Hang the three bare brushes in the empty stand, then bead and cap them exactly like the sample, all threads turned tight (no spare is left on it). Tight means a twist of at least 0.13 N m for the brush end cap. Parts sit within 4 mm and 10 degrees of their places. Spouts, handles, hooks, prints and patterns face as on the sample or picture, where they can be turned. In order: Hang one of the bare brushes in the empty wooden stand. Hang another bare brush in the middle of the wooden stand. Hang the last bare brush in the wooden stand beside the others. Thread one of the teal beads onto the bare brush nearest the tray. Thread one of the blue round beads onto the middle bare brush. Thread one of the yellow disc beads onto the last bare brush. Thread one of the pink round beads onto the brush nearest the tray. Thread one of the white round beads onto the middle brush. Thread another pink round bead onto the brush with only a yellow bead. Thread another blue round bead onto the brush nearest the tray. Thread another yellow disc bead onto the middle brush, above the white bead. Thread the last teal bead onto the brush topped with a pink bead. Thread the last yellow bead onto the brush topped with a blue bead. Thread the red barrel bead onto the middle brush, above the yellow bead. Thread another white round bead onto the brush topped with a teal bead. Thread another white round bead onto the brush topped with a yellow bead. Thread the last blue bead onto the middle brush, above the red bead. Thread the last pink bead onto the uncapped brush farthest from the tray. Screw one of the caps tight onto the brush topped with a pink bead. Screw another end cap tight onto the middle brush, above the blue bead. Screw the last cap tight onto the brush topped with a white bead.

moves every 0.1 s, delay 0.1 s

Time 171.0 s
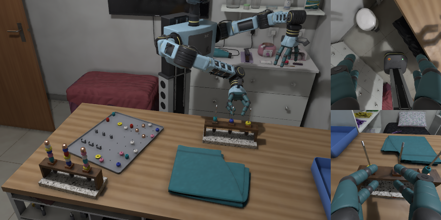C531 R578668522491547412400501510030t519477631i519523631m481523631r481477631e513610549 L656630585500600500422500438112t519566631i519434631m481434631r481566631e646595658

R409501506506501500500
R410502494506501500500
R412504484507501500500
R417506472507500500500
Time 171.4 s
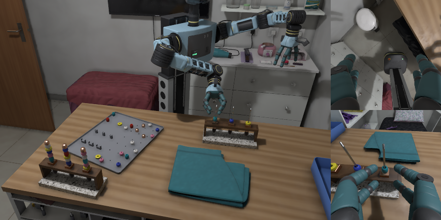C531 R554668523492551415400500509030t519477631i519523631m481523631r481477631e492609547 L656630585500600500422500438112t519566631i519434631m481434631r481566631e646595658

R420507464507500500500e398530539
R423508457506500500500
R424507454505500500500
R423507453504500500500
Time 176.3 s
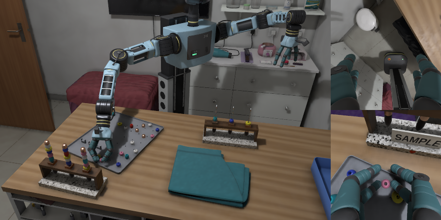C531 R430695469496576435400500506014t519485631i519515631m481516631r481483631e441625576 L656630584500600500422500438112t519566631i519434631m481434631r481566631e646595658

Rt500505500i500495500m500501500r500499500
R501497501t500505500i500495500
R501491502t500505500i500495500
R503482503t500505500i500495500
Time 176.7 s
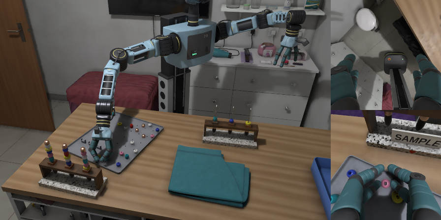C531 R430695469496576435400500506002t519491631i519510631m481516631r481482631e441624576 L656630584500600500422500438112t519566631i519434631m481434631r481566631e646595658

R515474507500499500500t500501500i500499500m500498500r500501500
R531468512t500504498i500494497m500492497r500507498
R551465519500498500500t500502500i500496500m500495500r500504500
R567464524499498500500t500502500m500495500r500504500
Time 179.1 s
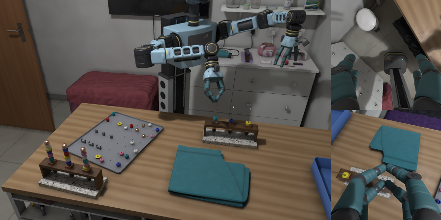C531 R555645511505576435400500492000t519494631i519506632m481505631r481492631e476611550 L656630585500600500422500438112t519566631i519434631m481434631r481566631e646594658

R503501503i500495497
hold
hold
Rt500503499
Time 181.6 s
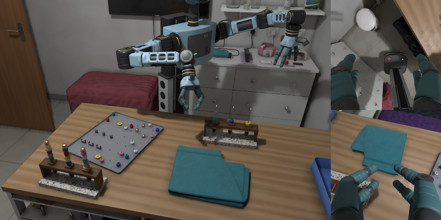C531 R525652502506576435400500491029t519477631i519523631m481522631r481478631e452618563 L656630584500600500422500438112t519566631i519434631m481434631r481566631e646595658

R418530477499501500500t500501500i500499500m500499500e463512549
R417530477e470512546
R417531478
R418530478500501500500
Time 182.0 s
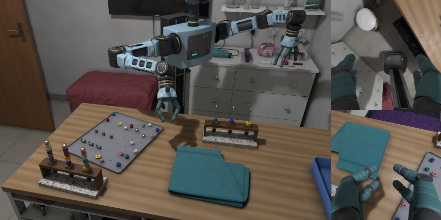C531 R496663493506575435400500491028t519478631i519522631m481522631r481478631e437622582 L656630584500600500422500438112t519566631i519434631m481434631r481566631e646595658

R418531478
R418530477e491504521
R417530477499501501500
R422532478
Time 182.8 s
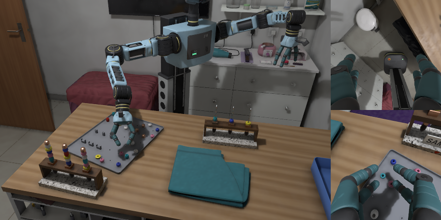C531 R453683480505575435400500492027t519478631i519522631m481521631r481479631e434623589 L656630584500600500422500438112t519566631i519434631m481434631r481566631e646594658

R494513499500501500500
hold
hold
hold
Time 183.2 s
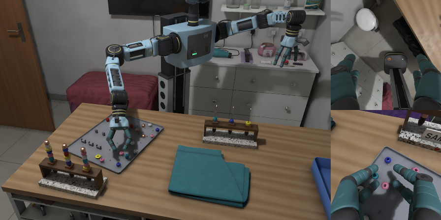C531 R450688479505575435400500493027t519478631i519522631m481521631r481479631e434623587 L656630584500600500422500438112t519566631i519434631m481434631r481566631e646594658

hold
hold
hold
R502499501
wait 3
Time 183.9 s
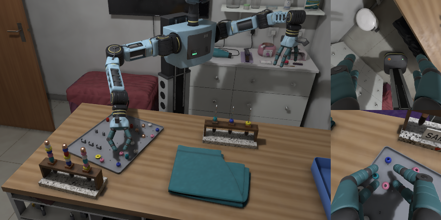C531 R450688479505576435400500493027t519478631i519522631m481521631r481479631e434623587 L656630584500600500422500438112t519566631i519434631m481434631r481566631e646594658

hold
R501505504e500504501
R501511505
R501516505
R501517504
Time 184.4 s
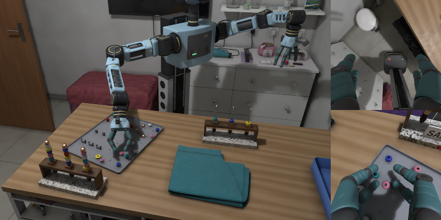C531 R451690480505575435400500493027t519478631i519522631m481521631r481479631e434624587 L656630585500600500422500438112t519566631i519434631m481434631r481566631e646595658

R500513503
R500507502
hold
hold
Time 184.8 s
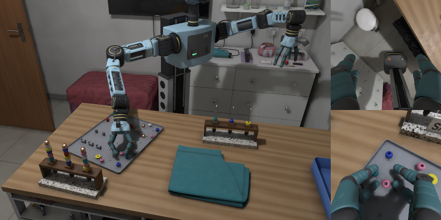C531 R451695480505575435400500493027t519478631i519522631m481521631r481479631e435624586 L656630584500600500422500438112t519566631i519434631m481434631r481566631e646595658

hold
Rt500505500i500495500m500495500r500505500
hold
Rt500505500i500495500r500505500
Rt500505500i500495500m500495500r500505500
Rt500505500i500495500r500505500
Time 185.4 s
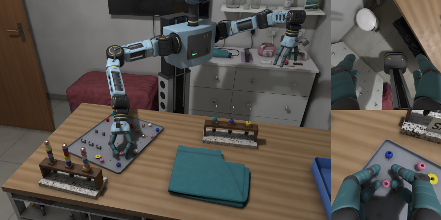C531 R451695480505576435400500493017t519484631i519517631m481517631r481483631e435624586 L656630584500600500422500438112t519566631i519434631m481434631r481566631e646595658

Rt500505500i500495500m500501500r500500499
Rt500505500i500495500m500501500r500500499
R500498501t500505500i500495500
R500492501t500505500i500495500
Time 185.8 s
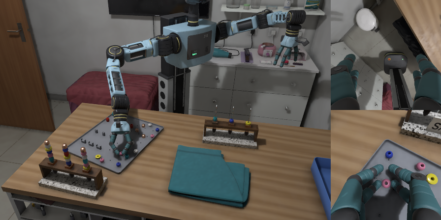C531 R451695480505576435400500493005t519490631i519511631m481518631r481483631e435624586 L656630584500600500422500438112t519566631i519434631m481434631r481566631e646595658

R503484502t500505500i500495500
R513474505t500502500i500497500m500498499
R527467509t500503499i500495498m500493498r500505499
R546463515t500506496i500490494m500488495r500511496e497500507
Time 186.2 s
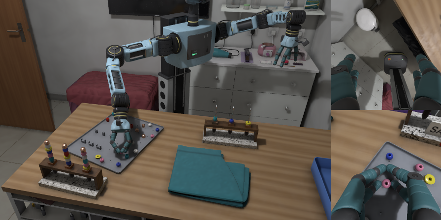C531 R452690481505576435400500493000t519494632i519508632m481517631r481483631e434623588 L656630584500600500422500438112t519566631i519434631m481434631r481566631e646595658

R562463520i500491495m500489496r500510496e498501505
R573462523499499500500t500501499i500497498m500496499r500504499e501501498
R578462524m500496499e505500489
R580462525e508498482
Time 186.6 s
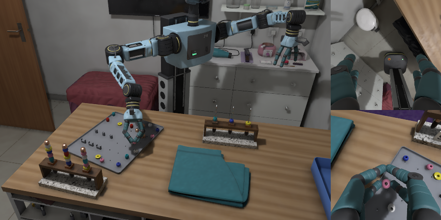C531 R468680485505576435400500493000t519494630i519507630m481516631r481485630e433624589 L656630585500600500422500438112t519566631i519434631m481434631r481566631e646595658

R581462525500499500500e512497474
R581462526t500502499e517496467
R581462526
R581463526
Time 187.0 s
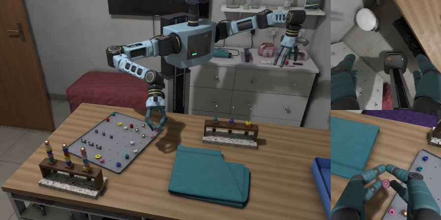C531 R496667494505575434400500492000t519494630i519507630m481516631r481484631e438622580 L656630584500600500422500438112t519566631i519434631m481434631r481566631e646594658

R581463526
R581463526500499500500
R581463526
R581463526
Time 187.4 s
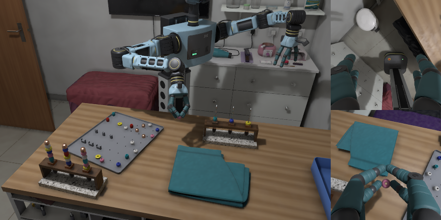C531 R518657500505575435400500492000t519494630i519507630m481516631r481484631e446619569 L656630584500600500422500438112t519566631i519434631m481434631r481566631e646594658

R580465526
R575473524e563477464
R568484523i500497499e559480472
R553494518
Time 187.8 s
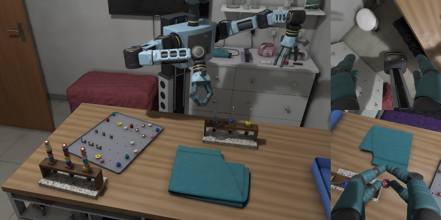C531 R543647508505576435400500492000t519494630i519507630m481516631r481484631e465613555 L656630584500600500422500438112t519566631i519434631m481434631r481566631e646594658

R538501514
R521502508500499499500
R510502505
hold
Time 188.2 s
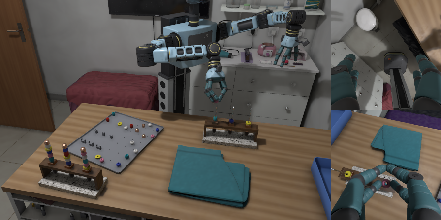C531 R557646512505575435400499491000t519494630i519507630m481516631r481484631e478610550 L656630585500600500422500438112t519566631i519434631m481434631r481566631e646594658

hold
hold
hold
hold
hold
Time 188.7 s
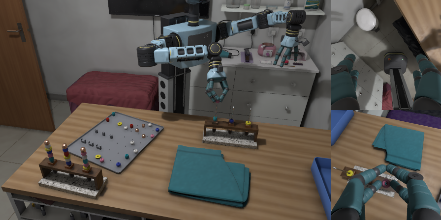C531 R558646513506576435400500491000t519494630i519507630m481516631r481484631e478610550 L656630585500600500422500438112t519566631i519434631m481434631r481566631e646594658

R498499501
hold
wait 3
R500503501
R500507501
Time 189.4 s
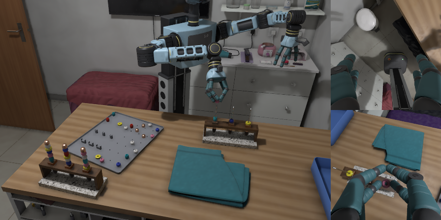C531 R558646513506576435400500491000t519494630i519507630m481516631r481484631e478610550 L656630585500600500422500438112t519566631i519434631m481434631r481566631e646594658

R500512501
R500515501
R500521502
R500527502
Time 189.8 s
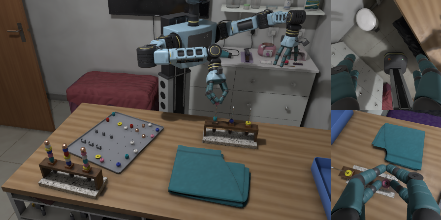C531 R558650512506576435400500491000t519494630i519507630m481516631r481484631e478611550 L656630585500600500422500438112t519566631i519434631m481434631r481566631e646594658

R500533502
R499535501
R499532501
R499524501
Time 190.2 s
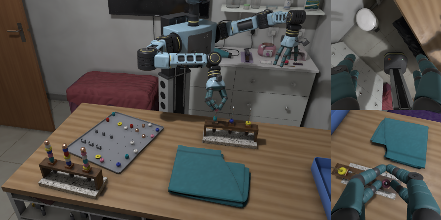C531 R558658512506576435400500491000t519494630i519507630m481516631r481484631e478614549 L656630585500600500422500438112t519566631i519434631m481434631r481566631e646594658

R500514502
R500507502
hold
hold
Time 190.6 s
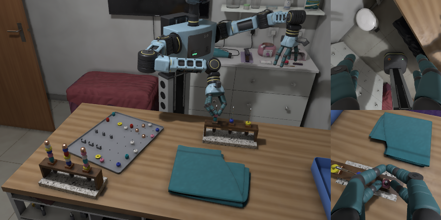C531 R558665513506576435400500491000t519494630i519507630m481516631r481484631e478616549 L656630585500600500422500438112t519566631i519434631m481434631r481566631e646594658

hold
hold
Rt500498500i500501499m500498499r500502499
Rt500490501i500509501m500502500r500497500
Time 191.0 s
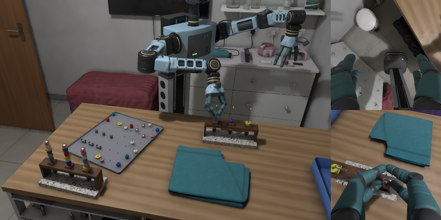C531 R558665513506576435400500491000t519494630i519507630m481516631r481484631e478616549 L656630585500600500422500438112t519566631i519434631m481434631r481566631e646594658

Rt500486501i500513501m500505500r500495500
Rt500488500i500512501m500505500r500495500
R499499502t500493500
R499498508
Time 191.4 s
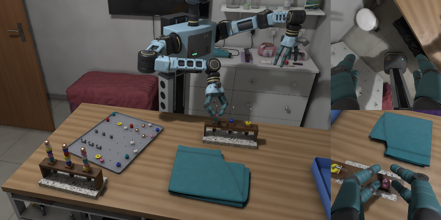C531 R558665513506576435400500491020t519481631i519518631m481520631r481480631e478616549 L656630585500600500422500438112t519566631i519434631m481434631r481566631e646594658

R497497517
R491495530500502500500
R481495538502505500500
R460499529505513499500
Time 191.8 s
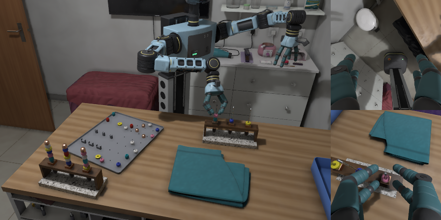C531 R557664518506576435400500491026t519479631i519521631m481522631r481479631e477616550 L656630584500600500422500438112t519566631i519434631m481434631r481566631e646594658

R439505514507520498500
R423510500509526498500
R414513494509530498500
R410514493508531499500
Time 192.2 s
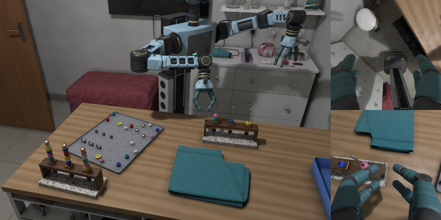C531 R538666522495580440401503512026t519479631i519521631m481522631r481478631e462618556 L656630585500600500422500438112t519566631i519434631m481434631r481566631e646594658

R409514494507532500500
R409513498505532501500
R409513501504533502500
R409513506502533503500e463506543
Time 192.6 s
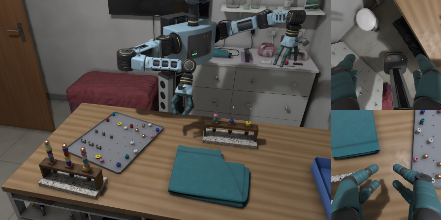C531 R514670520480584449408502540026t519479631i519521631m481522631r481478631e450620565 L656630584500600500422500438112t519566631i519434631m481434631r481566631e646594658

R409514509501533504500e468506544
R410514514499532505500e471507546
R411514517498532506500e474504545
R411514520496532507500e478502545
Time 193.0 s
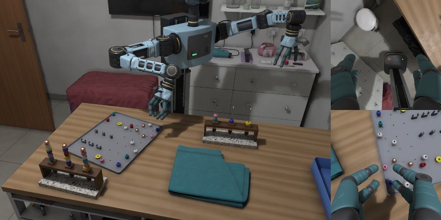C531 R482675523460583462430499571026t519479631i519521631m481522631r481478631e436622583 L656630584500600500422500438112t519566631i519434631m481434631r481566631e646595658

R413516522495531508500e482501543
R421520520494529508500e487500535
R433525518495524507500e491500527
R453527513496517506500
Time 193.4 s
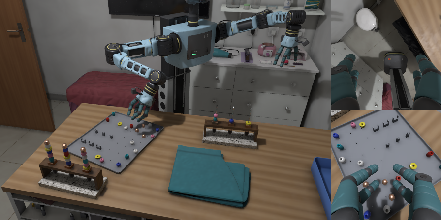C531 R456680529444578474456499590026t519479631i519521631m481522631r481478631e431622595 L656630585500600500422500438112t519566631i519434631m481434631r481566631e646595658

R472525508497510504500
R486517505
R495509503
R498503502
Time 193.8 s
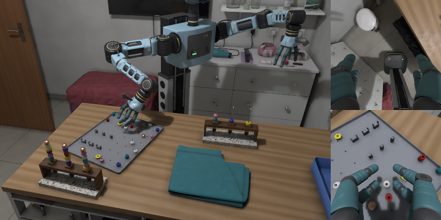C531 R446688531438575479467500594026t519479631i519521631m481522631r481478631e431622596 L656630584500600500422500438112t519566631i519434631m481434631r481566631e646594658

hold
hold
hold
R502506501
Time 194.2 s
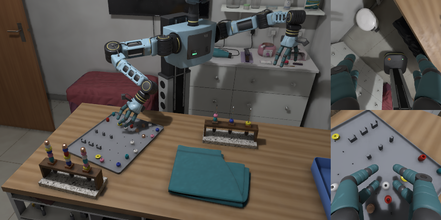C531 R446688531438575479467500595026t519479631i519521631m481522631r481478631e431622596 L656630585500600500422500438112t519566631i519434631m481434631r481566631e646594658

R503512501
R503517502
R502518501
R500513502
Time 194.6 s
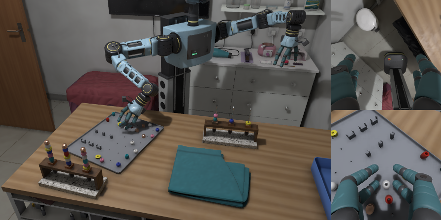C531 R447693531437575479467500595026t519479631i519521631m481522631r481478631e432622593 L656630584500600500422500438112t519566631i519434631m481434631r481566631e646594658

hold
hold
hold
hold
Rt500505500i500494500m500495500r500505500
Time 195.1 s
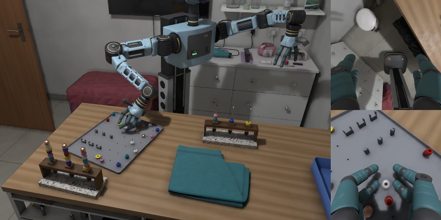C531 R446695531438575479467500595026t519479631i519521631m481522631r481478631e432621593 L656630585500600500422500438112t519566631i519434631m481434631r481566631e646594658

hold
Rt500505500i500494500
Rt500505500i500494500m500495500r500505500
Rt500505500i500494500m500495500
